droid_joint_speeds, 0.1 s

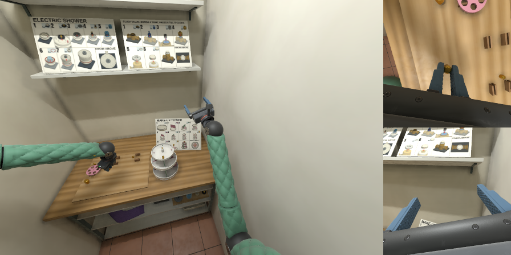R joints 21 -5 -18 117 17 -35 154, 816 48 1395, 85 48 24, 42 -87 26, 110. L joints 85 73 -119 104 -119 68 127, 637 617 974, 3 32 -95, 100 -10 0, 14. Torso joints 939. Base. Camera 150 16 1714, 80 6 -59, 8 -100 0

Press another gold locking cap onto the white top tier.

[0.01, 0.00, 0.00, 0.00, 0.00, -0.01, 0.00, 0.00, 0.17, -0.19, -0.03, 0.16, -0.04, 0.06, -0.34, 1.00, -0.005, 0.000, 0.000, 0.00]
